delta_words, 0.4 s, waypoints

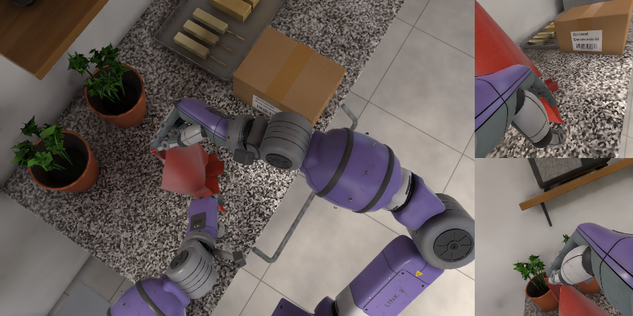R -136 682 228, -78 53 -32, -46 -15 88, 0, tips 9 42 125, 17 48 125, 6 45 63, -10 43 56. L -36 957 148, 29 95 13, 23 6 -97, 26, tips 13 -18 123, 17 -75 126, 6 -44 74, -10 -40 66. Camera 1023, 0 96 28, 100 0 0

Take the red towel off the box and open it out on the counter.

R left 18 down 8 near 2 tipaway 0t508517494i503485494m500500500r500499501 L right 3 down 2 away 1 tipnear 1 cw 14 tipleft 8 close 1t501500500i498500499m500500500r500500500
